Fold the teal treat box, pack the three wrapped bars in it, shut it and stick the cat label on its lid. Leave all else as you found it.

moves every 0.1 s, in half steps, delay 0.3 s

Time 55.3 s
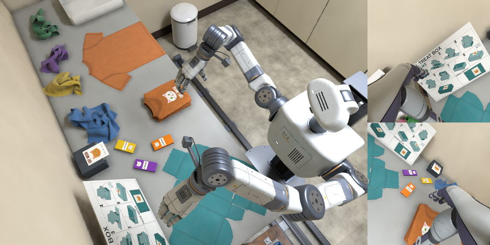C564 R508724406500600500414500448096t515488623i521606624m504606625r487607622l472604602e555729476 L494697283500600500585500552096t515512623i521394624m504394625r487393622l472396602e582695280

hold
R500498500 L500498500
R500494500e500494500 L500494500e500494500
R500486500e500488500 L500486500e500486498
R500480500e498480500 L500480500e500478498
R500474500e500474500 L500474500e500474498
R500468500e500468500 L500468500e500468500
R500462500e500460500 L500462500e500462502
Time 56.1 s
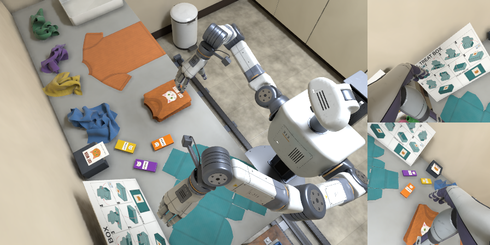C564 R507721406500600500414500448096t515488623i521606624m504606625r487607622l472604602e555726476 L494694283500600500585500552096t515512623i521394624m504394625r487393622l472396602e582692280

R500456500e502454500 L500456500e500458506
R500450500e504448500 L500450500e500454512
R500450500e502448500 L500450500e500454512
R500458500e500458500 L500458502e500458504
R500460500e500460500 L500460500e500460502
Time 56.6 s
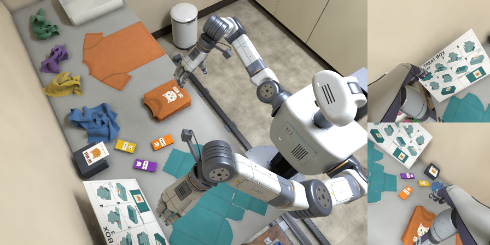C564 R507710406500600500415500448096t515488623i521606624m504606625r487607622l472604602e556715476 L494683283500600500585500552096t515512623i521394624m504394625r487393622l472396602e582682281

R500462498e498462500 L500462498e500462498
R500462498e498462500 L500462500e500462498
R500460500e500460500 L500460500e500460500
R500460500e500460500 L500460500e500460498
R500460500e500460500 L500460500e500460500
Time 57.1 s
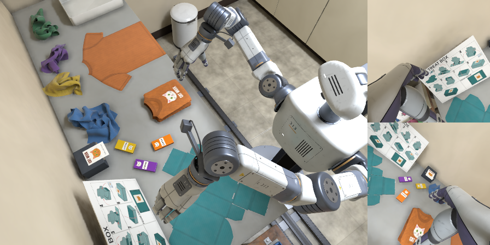C564 R508699406500600500414500448096t515488623i521606624m504606625r487607622l472604602e556704476 L494672283500600500585500552096t515512623i521394624m504394625r487393622l472396602e582671282

R500460500e498462500 L498462500e500460500
R500458500e500458500 L498458500e500458502
R500460500e500460500 L500460500e500460498
R500460500e500460500 L502460500e500460498
R500462500e500462500 L500462500e500462500
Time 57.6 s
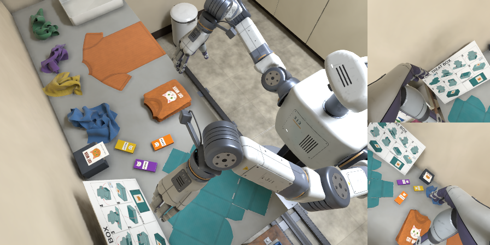C564 R508688406500600500414500448096t515488623i521606624m504606625r487607622l472604602e556692476 L494661283500600500585500552096t515512623i521394624m504394625r487393622l472396602e582660282

R500460500e500460500 L500460500e500460500
R500460500e500460500 L500460500e500460498
R500460500e498462500 L500460500e500460498
R500462500e498462500 L500462500e500460498
R500460500e500460500 L500460500e500460498
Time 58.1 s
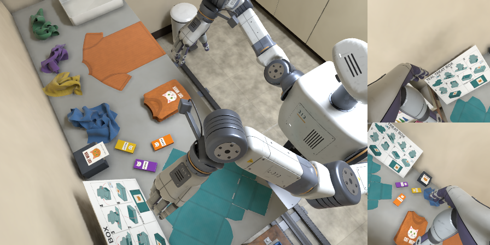C564 R508677406500600500414500448096t515488623i521606624m504606625r487607622l472604602e556681476 L494650283500600500585500552096t515512623i521394624m504394625r487393622l472396602e582649282

R500458500e502456500 L500456500e500458504
R500456500e500456500 L500456500e500458504
R500458500e498460500 L500460500e500460500
R500462500e498462500 L500462500e500462498
R498462500e500462500 L498462500e500462498
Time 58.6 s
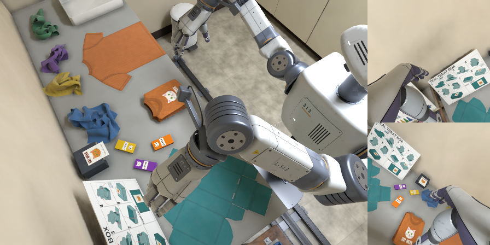C564 R508665406500600500414500448096t515488623i521606624m504606625r487607622l472604602e556670476 L494639283500600500585500552096t515512623i521394624m504394625r487393622l472396602e582638282

R500460500e500458500 L500458500e500458500
R500460500e500460500 L500460500e500460498
R500460500e500460500 L500460500e500460500
R500458500e500458500 L500458500e500460502
R500458500e500458500 L500458500e500458500
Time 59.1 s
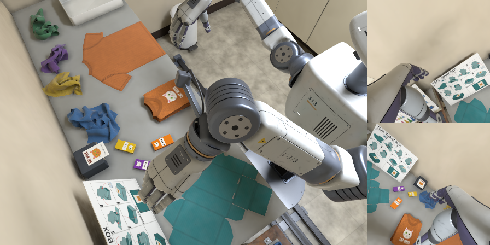C564 R507655406500600500414500448096t515488623i521606624m504606625r487607622l472604602e556660476 L494628283500600500585500552096t515512623i521394624m504394625r487393622l472396602e582627282

R500460500e500460500 L500460500e500458498
R500460500e498460500 L500460498e500460496
R500460500e498460500 L500460500e500460498
R500460500e500458500 L500460500e500458500
R500458500e500458500 L500458500e500458502
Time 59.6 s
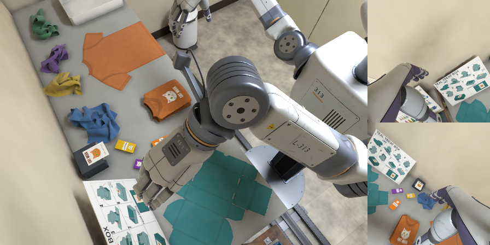C564 R508644406500600500414500448096t515488623i521606624m504606625r487607622l472604602e556649476 L494617283500600500585500552096t515512623i521394624m504394625r487393622l472396602e582616282

R500456500e500458500 L500458500e500458502
R500460500e500460500 L500460500e500460500
R500462500e500460500 L500460500e500460498
R500464500e498464500 L500462500e500462494
R500466500e496468500 L500468500e500464486
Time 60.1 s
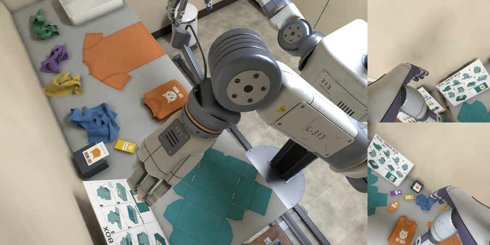C564 R508632406500600500414500448096t515488623i521606624m504606625r487607622l472604602e556637476 L494606283500600500585500552096t515512623i521394624m504394625r487393622l472396602e582605282

R500474500e494476500 L500476500e500470484
R500480500e496482500 L500480500e500478492
R500488500 L500486500e500486500
R500494500 Le500494502
hold
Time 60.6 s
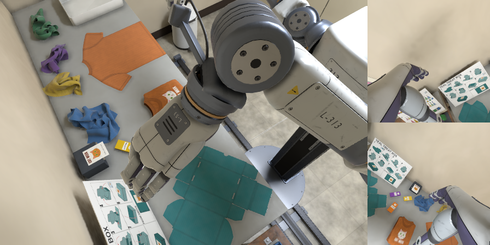C564 R508624406500600500414500448096t515488623i521606624m504606625r487607622l472604602e555630476 L494598283500600500585500552096t515512623i521394624m504394625r487393622l472396602e582596279

L500498500
hold
hold
B500498503
B500492513
B500481529
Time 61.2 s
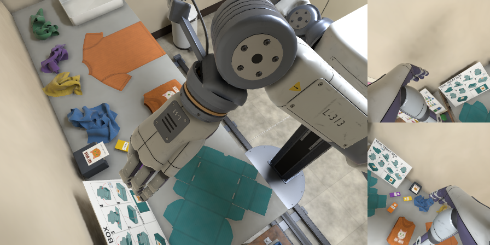C564 R508624406500600500414500448096t515488623i521606624m504606625r487607622l472604602e555629476 L494597283500600500585500552096t515512623i521394624m504394625r487393622l472396602e582595280

B500470546
B498463558
B496459565
B495458566
B494461561
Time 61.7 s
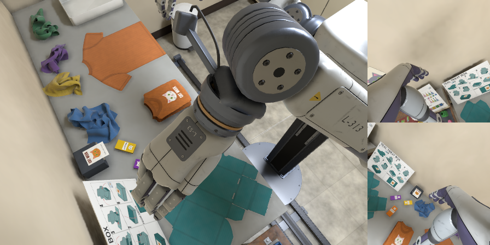C564 R497624399500600500422500438096t515488623i521606624m504606625r487607622l472604602e535629475 L500597275500600500578500562096t515512623i521394624m504394625r487393622l472396602e587595284

B493468552
B493477539
B496487522
hold
hold
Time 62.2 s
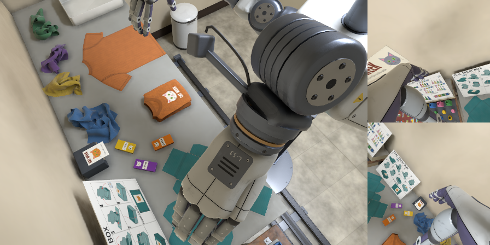C564 R483624388500600500437500423096t515488623i521606624m504606625r487607622l472604602e505629469 L511597267500600500563500577096t515512623i521394624m504394625r487393622l472396602e596595293

hold
hold
hold
hold
hold
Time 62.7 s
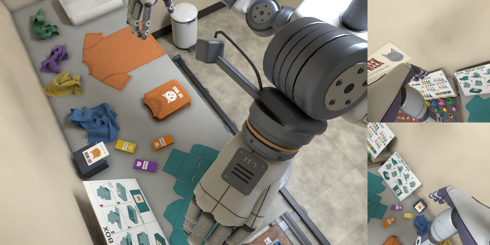C564 R483624387500600500437500422096t515488623i521606624m504606625r487607622l472604602e503629469 L513597266500600500562500578096t515512623i521394624m504394625r487393622l472396602e596595294

hold
hold
hold
L500504498
L494512500500504498500
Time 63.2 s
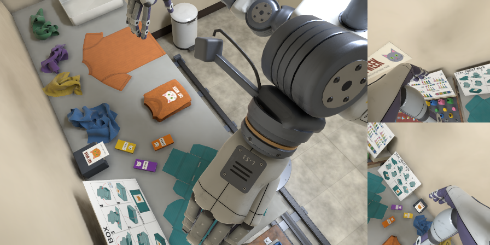C564 R483624387500600500438500422096t515488623i521606624m504606625r487607622l472604602e503629469 L513597267500600500562500578096t515512623i521394624m504394625r487393622l472396602e596595294

L490524498502510496500
L484538496502514494500
L480554492502520494500
L478566490502524492500
L476580490504528492500
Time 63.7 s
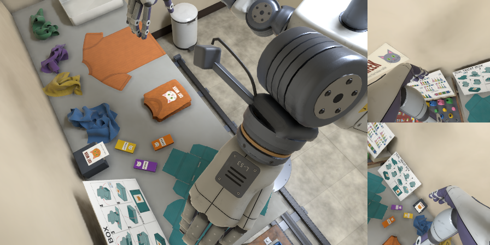C564 R483624387500600500438500422096t515488623i521606624m504606625r487607622l472604602e503629469 L511602266503600501567498574096t515512623i521394624m504394625r487393622l472396602e595598293

L474592494504534492500e484564468
L472602496504538492500e484574468
L472612496506540494500e488578468
L474618498506542496500e492584470
L478624500506544498500e498592472
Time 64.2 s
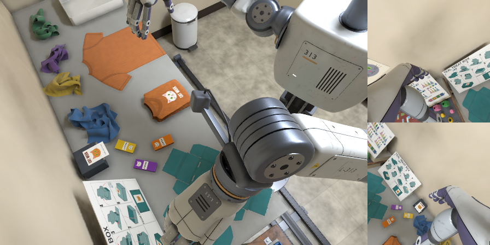C564 R483624387500600500438500422096t515488623i521606624m504606625r487607622l472604602e503629469 L505624264511599502585490552096t515512623i521394624m504394625r487393622l472396602e592613285

L482630504506544502500e498604474
L488634506506542504500e502610478
L492638506506540506500e510610484
L498642506508538510500e520614486
L506646506508534512500e528618490
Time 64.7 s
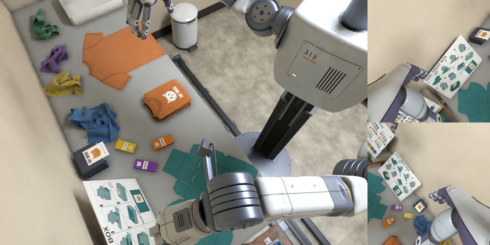C564 R483624387500600500438500422096t515488623i521606624m504606625r487607622l472604602e503629469 L499659265512599503598487514096t515512623i521394624m504394625r487393622l472396602e592639278

L516646504508528514500e536620497
L524646504508522514500e544616503
L530644504508518514500e550612511
L538642507506514514500e556610517
L546638509504510514500e562602521
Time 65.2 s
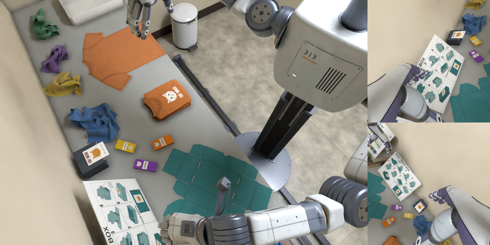C564 R483624387500600500438500422096t515488623i521606624m504606625r487607622l472604602e503629468 L501698266502600507599499484096t515512623i521394624m504394625r487393622l472396602e600670276

L552634513502508512500e566594527
L554626515502506512500e566586531
L558616515500504510500e566578533
L560606517500504510500e563568535
L558596519498504508500e561558535
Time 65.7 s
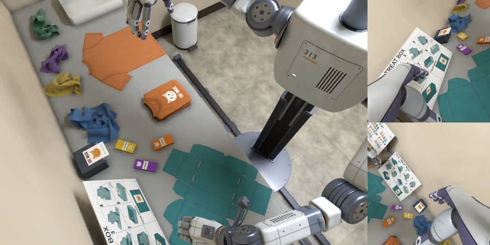C564 R483624387500600500438500422096t515488623i521606624m504606625r487607622l472604602e503630468 L513734269491599510596512475096t515512623i521394624m504394625r487393622l472396602e616697282

L556586519496502506500e557548535
L554576517496500506500e556542533
L550566515496500504500e550534531
L546556515e542526527
L538544513498500502500e536520523
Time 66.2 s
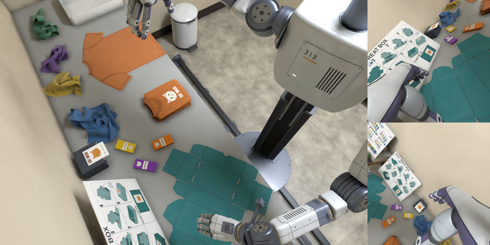C564 R483624387500600500438500422096t515488623i521606624m504606625r487607622l472604602e503629468 L528759274484598508594518472096t515512623i521394624m504394625r487393622l472396602e633712292

L530534510498500502500e530516518
L522524508498500502500e522510514
L512514504
L506506502
hold
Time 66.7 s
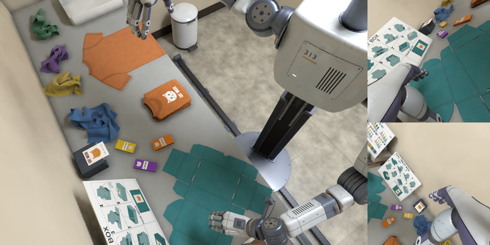C564 R483624387500600500438500422096t515488623i521606624m504606625r487607622l472604602e503629468 L538771277482598506594519471096t515512623i521394624m504394625r487393622l472396602e642717298

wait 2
R498502498
R492504492498498500500
R484510484496494498500
R474516474496490498500
R465524461494486498500
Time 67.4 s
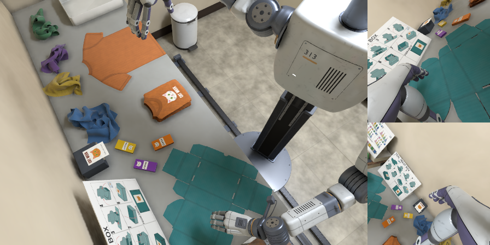C564 R482624387500600500438500422096t515488623i521606624m504606625r487607622l472604602e502630468 L539771277482598506594519471096t515512623i521394624m504394625r487393622l472396602e642717298

R457534451492484496500
R451544441490482496500
R447554433488480498500
R443568423488478498500
R443582417488478496500
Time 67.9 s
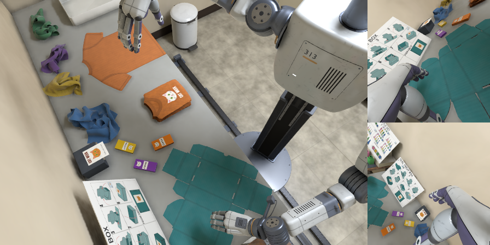C564 R474630377503600494447497415096t515488623i521606624m504606625r487607622l472604602e495638461 L539771277482598506594519471096t515512623i521394624m504394625r487393622l472396602e642717298

R445598407486478496500e469586432
R451614403488480498500e479592432
R461630399488480500500e489594432
R474646398488482500500e501598432
R490658396490482500500e511600430
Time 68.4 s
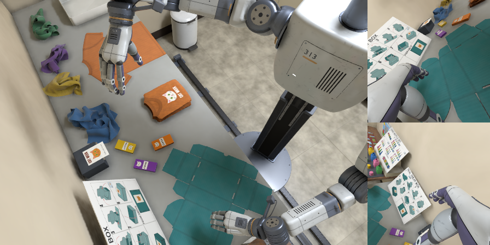C564 R460652354509598484465488407096t515488623i521606624m504606625r487607622l472604602e486659444 L538771277482598506594519472096t515512623i521394624m504394625r487393622l472396602e642717298

R506664398492482502500e523600430
R523670400492484502500e533602430
R539672407494484504500e545598435
R551668415496484506500e551588439
R553660425496484508500e555578441
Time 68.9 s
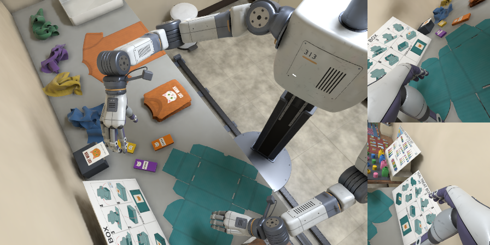C564 R456693327514597478482480404096t515488623i521606624m504606625r487607622l472604602e490686425 L538771277482598506594519471096t515512623i521394624m504394625r487393622l472396602e642717298

R551652437498484510500e557570443 L500500500
R549646447500484512500e557560445
R549636455502484512500e555548449
R549622465502484512500e551538455
R548604473502484512500e545532463
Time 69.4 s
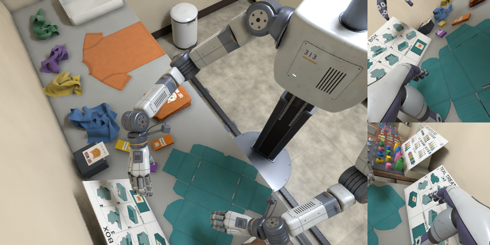C564 R470737306511597477499477403096t515488623i521606624m504606625r487607622l472604602e505706408 L538771277482598506594519471096t515512623i521394624m504394625r487393622l472396602e642717298

R548588481504486510500e540526469
R540568485504490508500e532518476
R530548488502492506500e522512482
R518528494e514506490
R506510498
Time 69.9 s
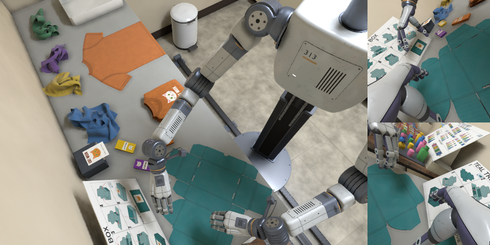C564 R482766298505598481515480403096t515488623i521606624m504606625r487607622l472604602e516714398 L538771277482598506594519471096t515512623i521394624m504394625r487393622l472396602e642717298

R502502500500500500500
hold
hold
R500504500t500503501i500497501m500496500r500497500l500498501 L500504500t500497501i500503501m500504500r500504500l500502501
R500508500t500512501i500488501m500488500r500488500l500491505 L500510500t500489501i500512501m500512500r500512500l500509505
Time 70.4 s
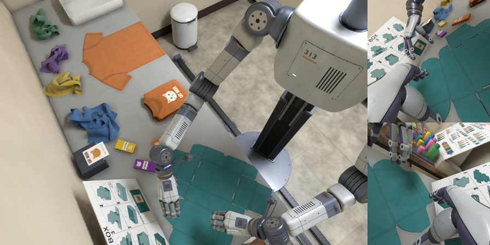C564 R486771297504598481518481404096t515488623i521606624m504606625r487607622l472604602e518715397 L538771277482598506594519472096t515512623i521394624m504394625r487393622l472396602e642717298

R500510500m500488500r500488500l500492504 L500512500t500488501m500512500r500512500l500508504
R500510498t500512500i500489500m500488500r500489500l500493503 L502512500t500488500i500511500m500512500r500512500l501507503
R500512498t500511500i500489500m500488500r500488500l501489503 L502510500t500489500i500511500m500512500r500512500l501511503
R500512500t500513500i500488500m500488500r500488500l500487502 L500512500t500488500i500512500m500512500r500512500l500513502
R500512500t500513500i500489500m500488500r500488500l500489500 L500512500t500487500i500511500m500512500r500512500l499511500
R500512500t500503500i500499500m500499500r500495500l499497499 L500512500t500497500i500501500m500501500r500505500l499503499
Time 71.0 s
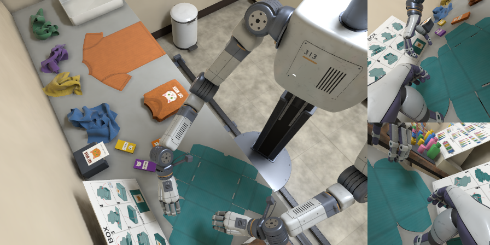C564 R486774296504598481518481403074t515502624i521591626m504591625r488592622l473592608e519715396 L539774277482598506594519471073t515497624i521409626m504409625r488409622l473408608e642717299

R500512500t501514498i500494499m500496499r500495500l499499499 L500510500t501486498i500506499m500503499r500504500l500501499
R502510500t500503500i500496500m500497500 L500510498t500497500i500504500m500503500r500502500
R502510498t500503500i500497500m500498500 L502512498i500502500m500502500
R500512500t501513498i500491499m500494500 L502512498t500488498i500508499m500506499
R500512500t500498500i500499500m500499500 L502512500t500501500i500501500m500502500
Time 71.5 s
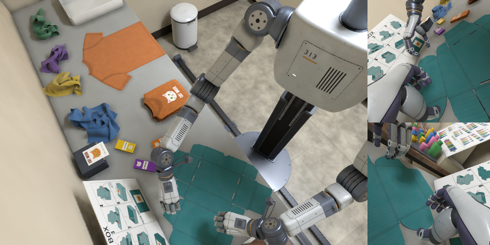C564 R486777296504598481518481403044t515520624i521578625m504579625r488578622l472580609e519715394 L539777277482598506594519472045t516481624i521422625m504420625r488422622l473420609e641718299

R500512500i500502500 L500512500i500499500
R500512500 L500512500
R500512500 L500510500m500499500
R502512500500498500500 L500510500
R502512498 L500512500
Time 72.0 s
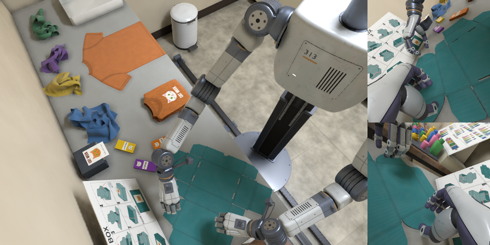C564 R486780296504598481518481403041t515519624i521575625m504576625r488577622l472579609e520715393 L539780277482598506594519471041t515481624i521425625m504424625r488423622l473421609e640718300

R502514498 L500514500
R500516500 L502518500
R500522500 L502522500
R502526500 L500526502
R512518500 L492518508500502500500
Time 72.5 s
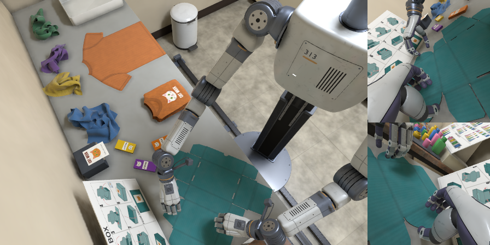C564 R487784296504598481519481404044t515518624i521576625m504577625r488577622l472579609e520715391 L539784277482598506594519472043t515482624i521424625m504424625r488423622l473421609e638718300

R524510500500496500500 L486510518498506500500
R530510498 L482510524500506500500t500499500
R528510502500496500500t502499501 L482510524500506500500
R522510516 L486510520500506500500
R515510534500498498500t503498501 L488510518502504500500
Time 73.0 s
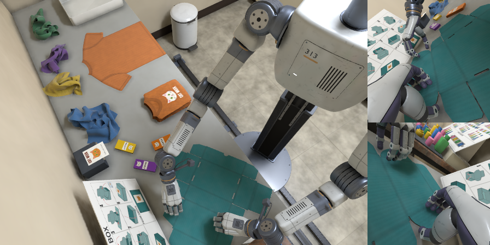C564 R489787296504598481520481404043t513518624i521576625m504577625r488577622l472579609e522715390 L537787279482598505593519469045t514483624i521424625m504424625r488423622l473421609e635718301

R511508548t504496501 L488510520502504500500t502498501
R509508558t504494501 L486510524502506500500t503497501
R509508566t503493501 L484510530502506502500
R509508572t502492501 L481510534502508502500t504496500
R509508576 L477510538502508500500
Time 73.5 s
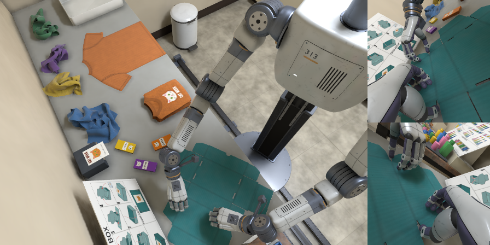C564 R494787303504598481522481404040t515521624i521576625m504577625r488577622l472579609e525719401 L534786283483598506592518465046t513485624i521424625m504424625r488423622l473421609e631717302

R509510578t501491500 L473510540502508500500t504497500
R509510580 L471510542502510502500t504498500
R507510580t500491500 L471510544500510502500
R507508576t500491501 L471510548500510500500
R507508570t500491501 L471510546502510500500
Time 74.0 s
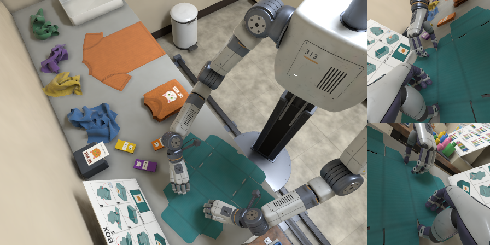C564 R496787321504598481522480404042t516520624i521576625m504577625r488577622l472579609e527720420 L528787292483598508589519459043t514482624i521424625m504424625r488423622l473421609e626717305

R507508562t500491501 L475510542502508500500
R505510554t500492501 L479510536502506500500e482496508
R503510534 L488510524t503499501e490498502
R500508514t500492501 L496506510
R496496508 L500494500e510500492
